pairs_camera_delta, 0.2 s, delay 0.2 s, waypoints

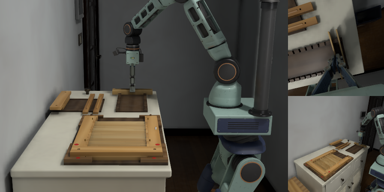R -56 -39 1944, -1 97 25, -2 -25 97, 4. Base. Camera 480, 1 -97 -25

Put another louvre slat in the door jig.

position x=-1 y=-39 z=-24 rotation rx=-0.4 ry=+0.0 rz=+0.1 grip=-4 | base forward=+0 left=+0 turn_left=+0.0
